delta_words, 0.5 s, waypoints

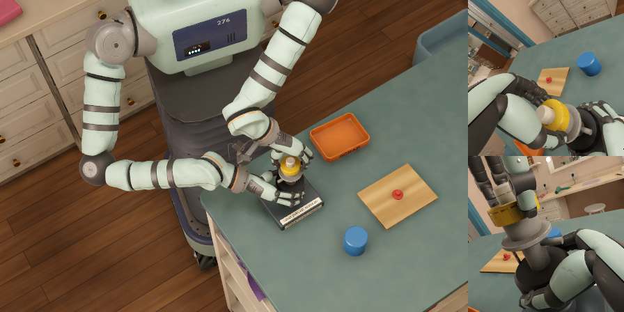R 37 1469 829, 79 42 45, 49 0 -87, 63, tips 12 3 104, 17 77 105, 3 79 105. L 32 1378 824, 0 100 0, -100 0 6, 44, tips 12 -11 104, 18 -68 105, 3 -68 105. Camera 1565, -6 85 53, 100 7 0

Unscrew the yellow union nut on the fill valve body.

R left 1 near 1 tipaway 0 close 15t503552484i500464494m500481498 L down 1 away 1 cw 49 open 9t501504500i499496500m500496500
